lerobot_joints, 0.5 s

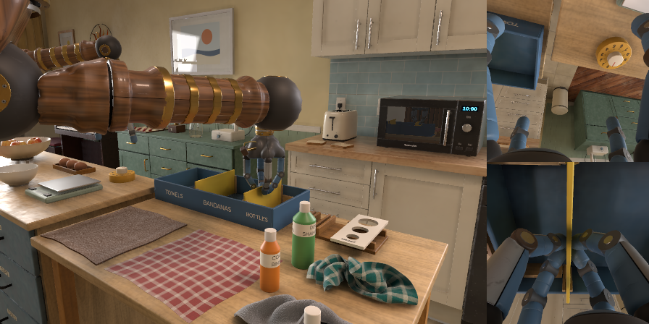R joints 23 86 -91 66 86 -88 -4, 843 -130 92, 0 0 -100, 69 72 0, 10, tips 0 -15 178, 16 3 178, 2 15 178, -14 -2 177. L joints 63 95 -78 113 85 -93 20, 680 350 269, 25 7 -97, -84 50 -18, 195, tips 0 110 179, 110 0 179, 0 -110 179, -110 0 179. Torso joints 310. Base. Camera -69 -758 437, 77 60 -23, 62 -79 0
{"right_j1.pos": 23.4, "right_j2.pos": 86.1, "right_j3.pos": -90.7, "right_j4.pos": 66.0, "right_j5.pos": 86.5, "right_j6.pos": -87.7, "right_j7.pos": -3.6, "right_grip.pos": 5, "right_thumb_x.pos": 0.0, "right_thumb_y.pos": -14.6, "right_thumb_z.pos": 177.7, "right_index_x.pos": 15.5, "right_index_y.pos": 2.6, "right_index_z.pos": 178.0, "right_middle_x.pos": 2.4, "right_middle_y.pos": 15.4, "right_middle_z.pos": 177.7, "right_ring_x.pos": -13.8, "right_ring_y.pos": -1.8, "right_ring_z.pos": 177.4, "left_j1.pos": 63.4, "left_j2.pos": 94.6, "left_j3.pos": -77.8, "left_j4.pos": 113.3, "left_j5.pos": 85.2, "left_j6.pos": -92.9, "left_j7.pos": 19.8, "left_grip.pos": 100, "left_thumb_x.pos": 0.0, "left_thumb_y.pos": 109.7, "left_thumb_z.pos": 178.9, "left_index_x.pos": 109.7, "left_index_y.pos": 0.0, "left_index_z.pos": 178.9, "left_middle_x.pos": 0.0, "left_middle_y.pos": -109.8, "left_middle_z.pos": 178.8, "left_ring_x.pos": -109.8, "left_ring_y.pos": 0.0, "left_ring_z.pos": 178.8, "t1.pos": 309.7, "forward.pos": 0.0, "left.pos": 0.0, "turn_left.pos": 0.0}

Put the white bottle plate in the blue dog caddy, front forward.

{"right_j1.pos": 23.4, "right_j2.pos": 86.1, "right_j3.pos": -90.7, "right_j4.pos": 66.1, "right_j5.pos": 86.5, "right_j6.pos": -87.7, "right_j7.pos": -3.5, "right_grip.pos": 18, "right_thumb_x.pos": 0.0, "right_thumb_y.pos": -27.5, "right_thumb_z.pos": 178.1, "right_index_x.pos": 27.6, "right_index_y.pos": -0.1, "right_index_z.pos": 178.2, "right_middle_x.pos": -0.2, "right_middle_y.pos": 26.5, "right_middle_z.pos": 178.3, "right_ring_x.pos": -26.6, "right_ring_y.pos": 0.3, "right_ring_z.pos": 178.0, "left_j1.pos": 63.4, "left_j2.pos": 94.6, "left_j3.pos": -77.8, "left_j4.pos": 113.3, "left_j5.pos": 85.2, "left_j6.pos": -92.9, "left_j7.pos": 19.8, "left_grip.pos": 100, "left_thumb_x.pos": 0.0, "left_thumb_y.pos": 109.7, "left_thumb_z.pos": 178.9, "left_index_x.pos": 109.7, "left_index_y.pos": 0.0, "left_index_z.pos": 178.9, "left_middle_x.pos": 0.0, "left_middle_y.pos": -109.8, "left_middle_z.pos": 178.8, "left_ring_x.pos": -109.8, "left_ring_y.pos": 0.0, "left_ring_z.pos": 178.8, "t1.pos": 309.7, "forward.pos": -0.1, "left.pos": -0.1, "turn_left.pos": 0.0}
